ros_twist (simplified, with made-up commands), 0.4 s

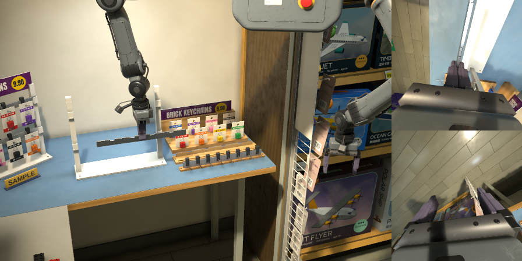R 49 -240 100, 0 0 -100, 0 100 0, 94. L 95 529 167, -1 1 -100, 89 46 0, 6. Base. Camera -1506 30 992, 89 16 -44, 17 -99 -1

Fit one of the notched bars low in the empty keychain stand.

right_twist: {linear: {x: 0.000, y: 0.000, z: 0.000}, angular: {x: 0.00, y: 0.00, z: 0.00}}
right_gripper: {position: 0.094}
left_twist: {linear: {x: 0.023, y: 0.178, z: 0.013}, angular: {x: 0.02, y: 0.01, z: 0.02}}
left_gripper: {position: 0.000}
cmd_vel: {linear: {x: 0.000, y: 0.000}, angular: {z: 0.000}}
